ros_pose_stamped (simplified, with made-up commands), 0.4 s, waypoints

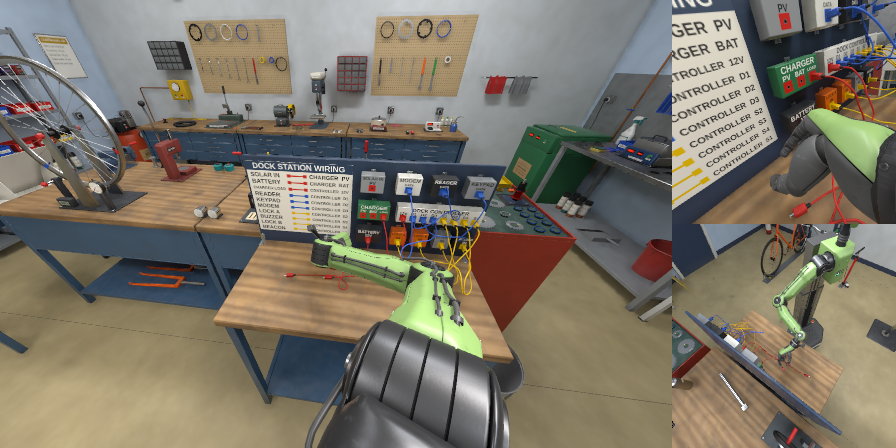R 438 -640 147, 62 -40 -68, -51 -86 4, 17, tips 15 25 124, 15 69 126, 6 44 74, -10 40 66. Base. Head -60 36. Camera 94 -76 702, 41 -70 -58, -86 -50 0
pose: {position: {x: 0.4382, y: -0.6399, z: 0.1469}, orientation: {x: 0.886, y: -0.234, z: 0.380, w: 0.125}}
gripper: {position: 0.0167}
thumb: {thumb_x: 0.0152, thumb_y: 0.0247, thumb_z: 0.1243}
index: {index_x: 0.0154, index_y: 0.0690, index_z: 0.1255}
middle: {middle_x: 0.0065, middle_y: 0.0439, middle_z: 0.0739}
ring: {ring_x: -0.0098, ring_y: 0.0399, ring_z: 0.0657}
base: {forward: 0.0000, left: 0.0000, turn_left: 0.000}
head: {pan: -1.044, tilt: 0.620}

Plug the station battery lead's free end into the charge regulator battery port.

pose: {position: {x: 0.4893, y: -0.5733, z: 0.1209}, orientation: {x: 0.921, y: -0.026, z: 0.387, w: 0.037}}
gripper: {position: 0.0170}
thumb: {thumb_x: 0.0154, thumb_y: 0.0250, thumb_z: 0.1243}
index: {index_x: 0.0153, index_y: 0.0688, index_z: 0.1255}
middle: {middle_x: 0.0065, middle_y: 0.0440, middle_z: 0.0737}
ring: {ring_x: -0.0098, ring_y: 0.0399, ring_z: 0.0658}
